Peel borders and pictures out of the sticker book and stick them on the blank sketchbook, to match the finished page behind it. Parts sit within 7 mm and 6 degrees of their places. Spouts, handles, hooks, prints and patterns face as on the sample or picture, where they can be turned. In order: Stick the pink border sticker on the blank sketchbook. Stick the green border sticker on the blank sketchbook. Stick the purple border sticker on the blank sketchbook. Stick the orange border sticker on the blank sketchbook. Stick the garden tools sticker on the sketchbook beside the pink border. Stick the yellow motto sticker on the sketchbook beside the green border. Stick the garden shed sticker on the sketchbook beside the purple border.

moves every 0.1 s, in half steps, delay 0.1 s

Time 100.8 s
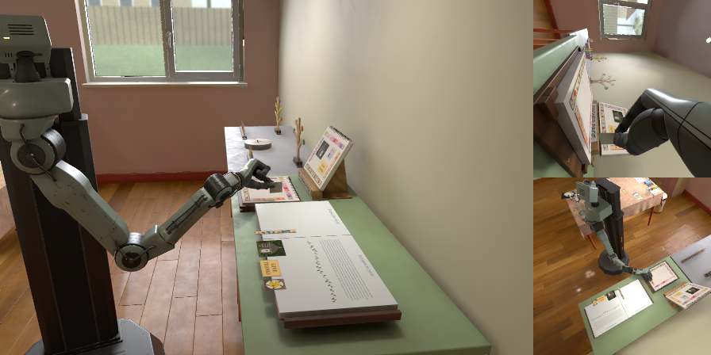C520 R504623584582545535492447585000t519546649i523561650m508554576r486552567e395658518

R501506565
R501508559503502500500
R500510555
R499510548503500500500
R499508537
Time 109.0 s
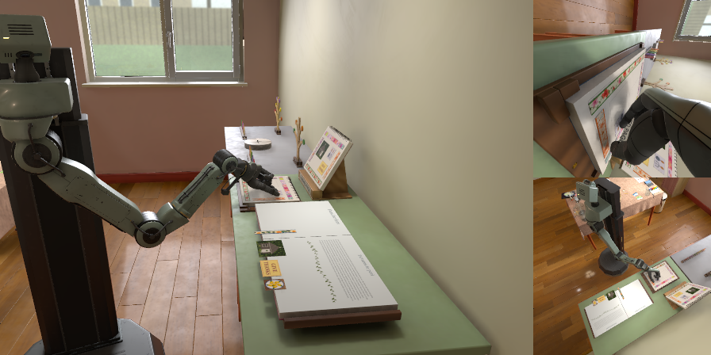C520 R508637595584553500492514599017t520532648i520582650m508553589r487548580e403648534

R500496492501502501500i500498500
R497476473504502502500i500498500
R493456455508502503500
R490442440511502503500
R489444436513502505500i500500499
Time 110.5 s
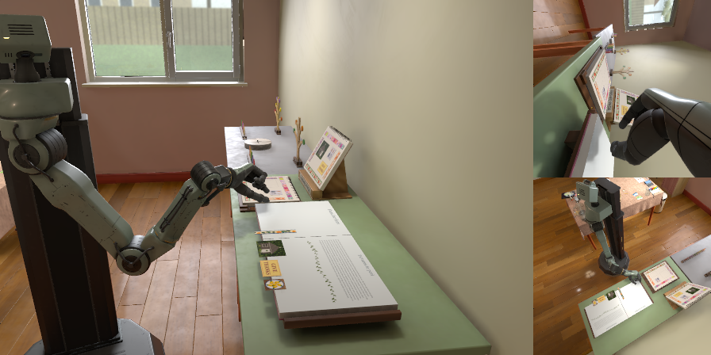C520 R499621545578561517503469595016t520532648i520581650m508553589r487548580e401656505

R477498406531508509500
R477498406531508509500
R479498405531508509500
R480498403532508508500
R480500403534506509500
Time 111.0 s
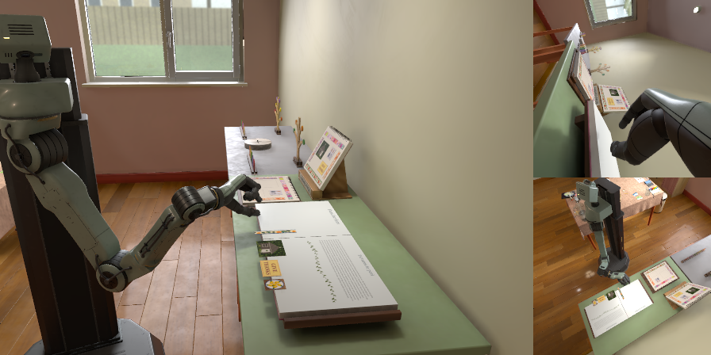C520 R492620517574559532513441579016t520532648i520581650m508553589r487548580e390661489

R480500403534506509500
R484500405532508511500
R486500406531508509500
R487502408531508509500
R490502408531508509500
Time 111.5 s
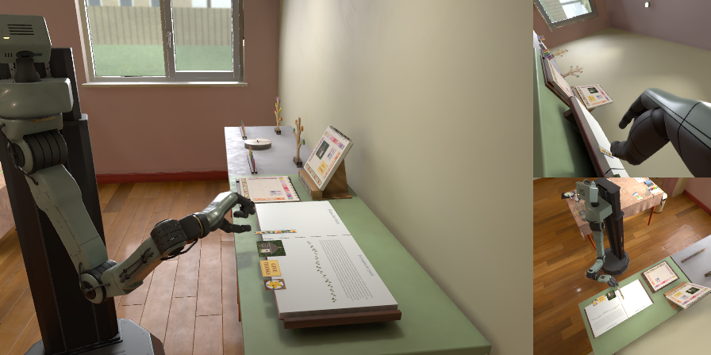C520 R488619494571555544523422559016t520532648i520581650m508553589r487548580e384662481

R493500411531508509500
R495500414531508509500
R501502417529506508500
R504502419527506508500
R508502424525506506500
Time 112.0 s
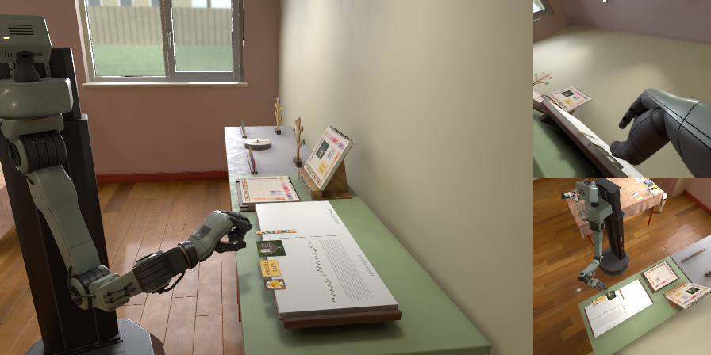C520 R487619468570545556534411530016t520532648i520581650m508553589r487548580e381661471

R512508425525506506500
R518524426522506506500
R522540427520506506500
R523548434518506505500
R516542450514506506500
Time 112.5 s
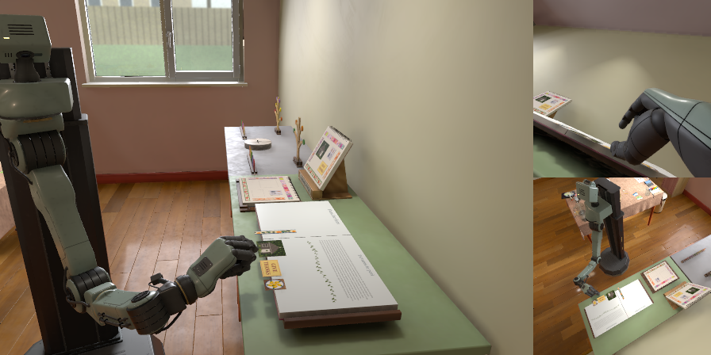C520 R492626448570537561540409509016t520532648i520581650m508553589r487548580e383657464

R506522475
hold
R501500501
R501500501500500500500
hold
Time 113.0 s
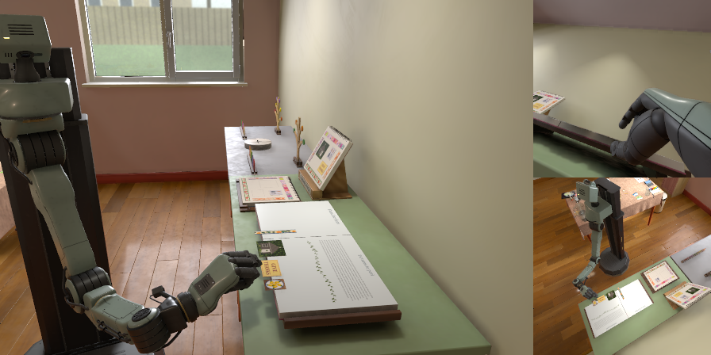C520 R493629445570536561542409505016t520532648i520581650m508553589r487548580e383656463

hold
R508502503t500502500i500499500
R518504502t500504500i500497500
R524506502t500504500
R525506504t500504500i500497500
R523504503t500504500i500497500
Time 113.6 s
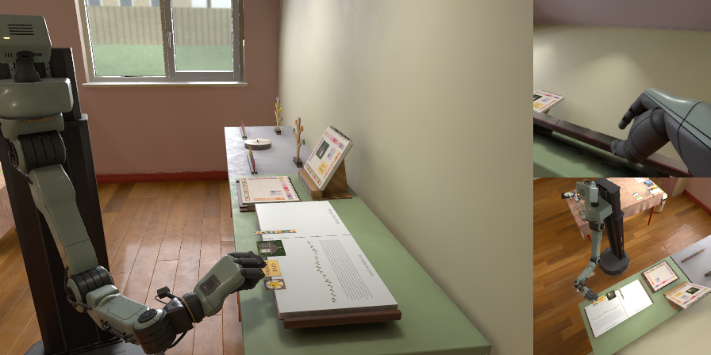C520 R497630445570536562542409505011t520535648i521578650m508553589r487548580e386655462

R520502503i500497500
R511502500t499503500i500496500
Rt499503500i500496500
Rt500504500
Rt500504500i500496500
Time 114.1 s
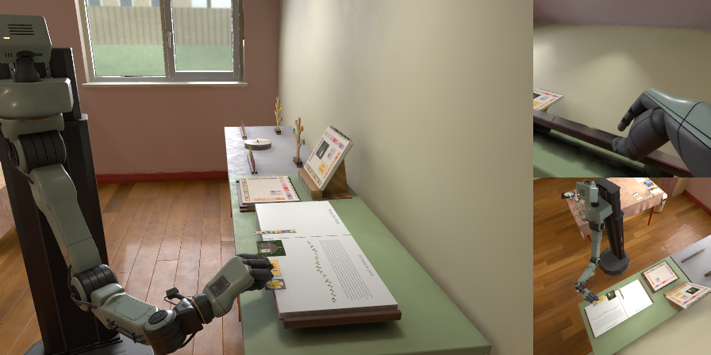C520 R500631446570536562542409505004t519540648i521573650m508553589r487548580e388654462

Rt500504500i500496500
Rt500504500i500496500
Rt500504500i500496500
Rt500504500i500496500
Rt500504500i501496500
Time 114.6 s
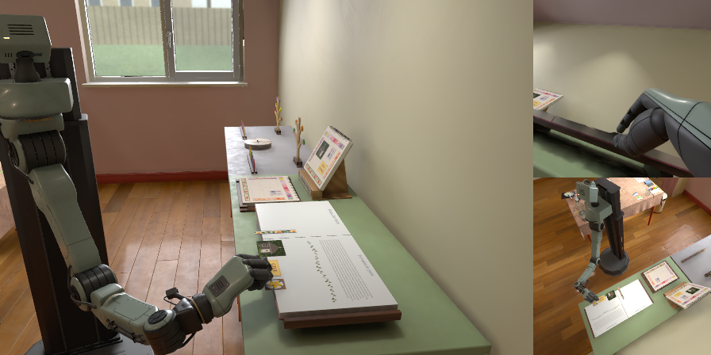C520 R500631446570536561542409505000t519545649i522568650m508553589r487548580e388654462

Rt500504500i501495500
R501500501t500502499i500498499
Rt501505498i501495498m500500498r500500498
Rt501510496i501492496m500500496r500500496
hold
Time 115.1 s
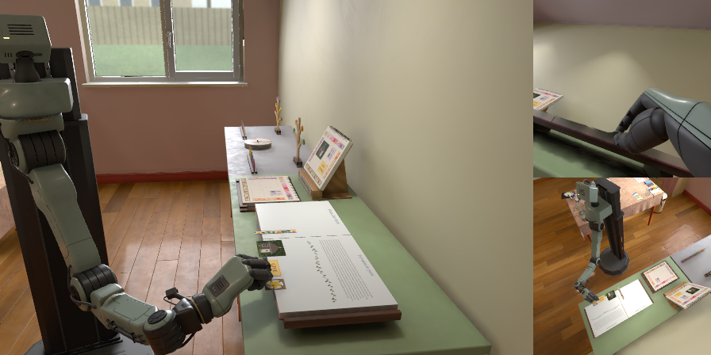C520 R500631446570536561542409505000t519547649i522565650m508553589r487548579e388654462

Rt501510497i501492497m500500496r500500496
Rm500500496r500500497
Rm500500496r500500497
R500498500499500499500m500500496r500501497
R499496501490496498500m500500496r500501497
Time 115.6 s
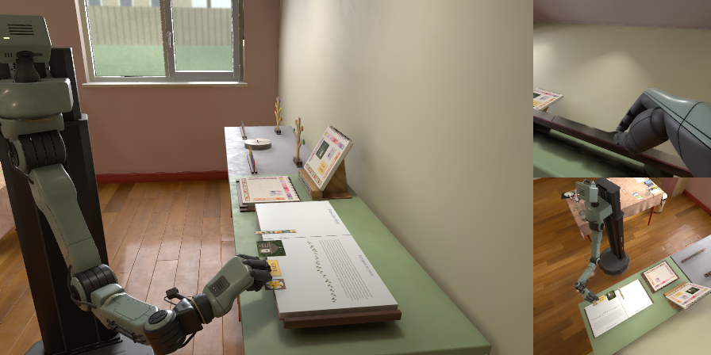C520 R500631446570536561542409505000t520548648i522564649m508553582r487549573e388654462

R500494503482494495500r500501497
R500492503476494495500m500500497r500501497
R500492503472494496500
R500492506470492495500m500501497r500501498
R500492506469490493500
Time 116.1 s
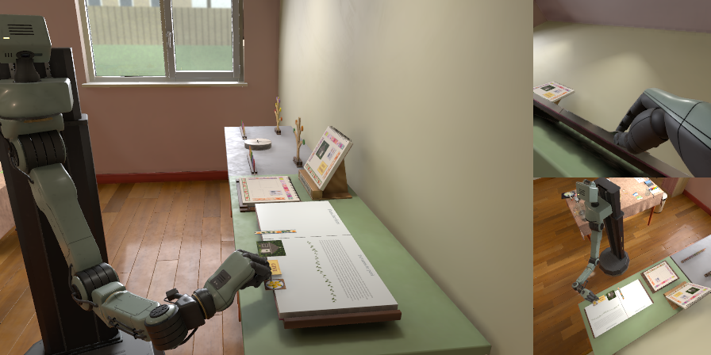C520 R500630446569544557538410523000t520548648i522564649m508553578r487550569e390651459

R500492506468490495500
R500490506466490493500
R498492507469492491500
R498494507471492489500
R500494506472490488500
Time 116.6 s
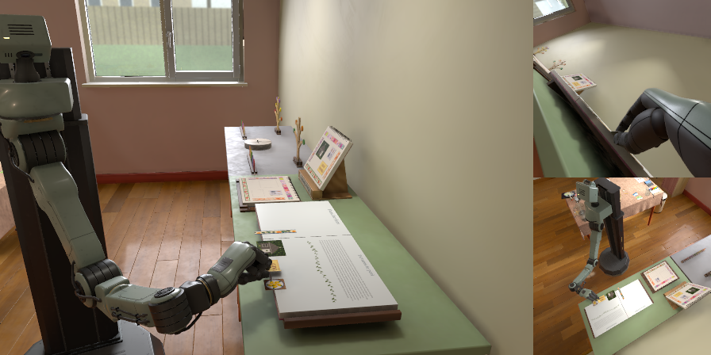C520 R500629447569556547528420554000t519548648i522564649m508554576r487551568e395645455

R500494506474488487500
R500496506475486485500
R498498504476484484500
R498498504476484481500
R498498507476484481500
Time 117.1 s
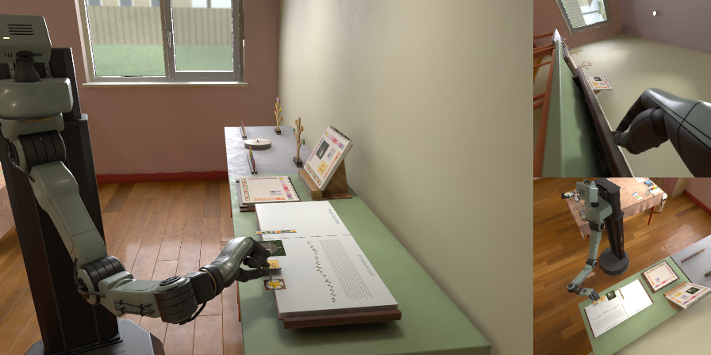C520 R500628448571556542511432573000t520548648i522564649m508554576r487551568e399641453

R498496507478484482500
R500498506478486482500
R500502506476490484500
R498500507472494485500
R500496508469496491500
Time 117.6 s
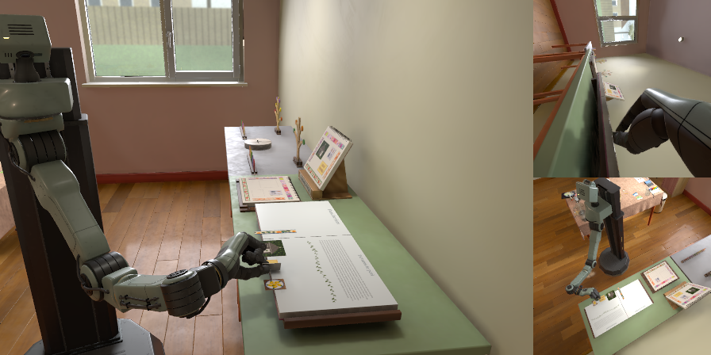C520 R500628449576552539490450586000t519549648i522564649m508554576r487551568e402638452

R500494508468498495500
R500490508472500496500
R498488510476500498500
R500486508482500498500
R498486507486500500500
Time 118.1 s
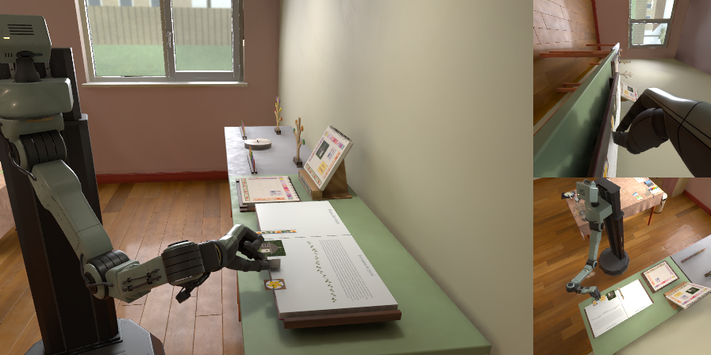C520 R499626451579556526486476596000t519549648i522564649m508554576r487551568e403638454

R498492504492500500500
hold
Rt503509497i501493498r500501500
hold
R501498501
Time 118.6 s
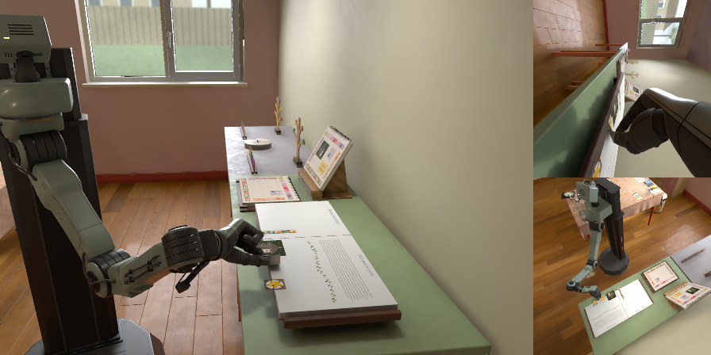C520 R499624452579557522486483598000t519549648i522564650m508554576r487551568e404637454

R500484511
R498470524
R498462532503502500500
R498460538
R496466542503500500500
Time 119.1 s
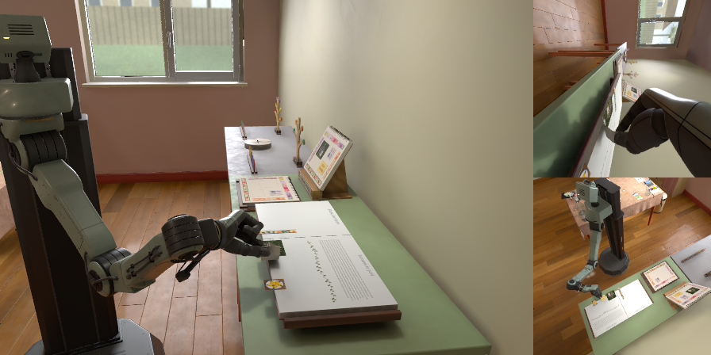C520 R499617457579557521487482597000t519549648i522564650m508554575r486552568e406637456

R496474545506500500500
R496488554506500500500
R497496561506500500500
R495500568506502500500
R495502573506502500500
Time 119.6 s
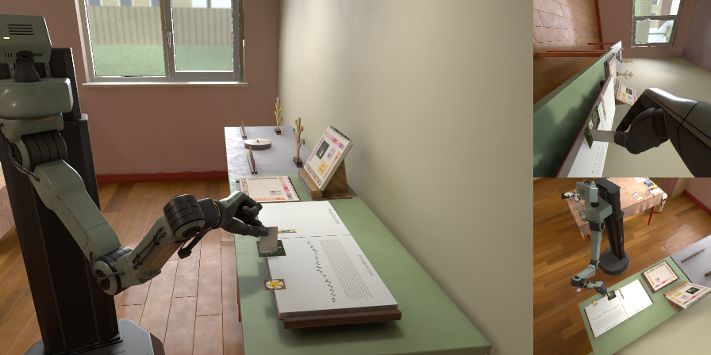C520 R498613472579556523488478597000t519549648i522564650m508554575r486552568e406642464

R493502580507500499500
R493502586507500499500
R493502592508500500500
R493502595508502500500
R493502597508502500500
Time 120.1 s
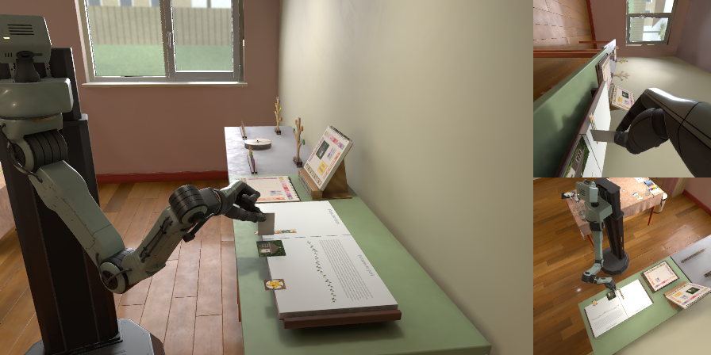C520 R496613493579555525489472596000t519549648i522564650m508554575r486552568e404648474

R491502602508500500500
R491502604508500500500
R493504606510502499500
R491504607510502499500
R491504607508502500500
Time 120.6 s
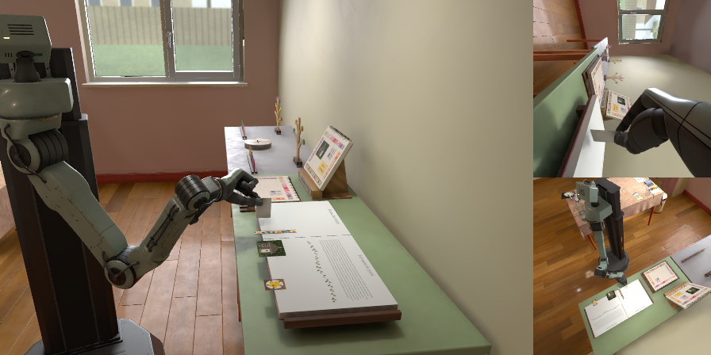C520 R494614521580554528491465593000t519549648i522564650m508554575r486552568e400655489

R491502607508502500500
R493502606510500499500
R493504603510500499500
R491504602508502500500
R492504599508502500500
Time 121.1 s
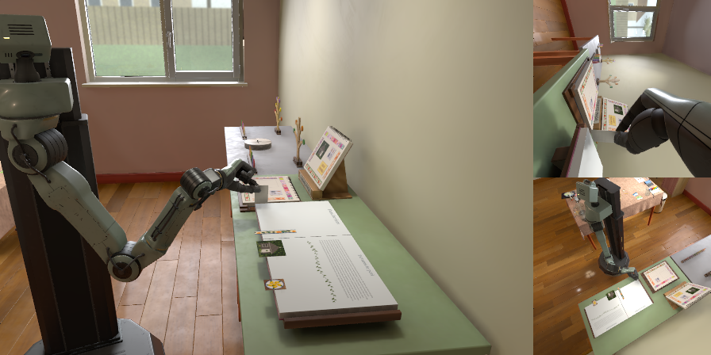C520 R491615553580552531493457590000t519549648i522564650m508554575r486552568e394660506

R492504596508502500500
R493504589507500499500
R495504585507500499500
R495506579507502499500
R494508575507502499500
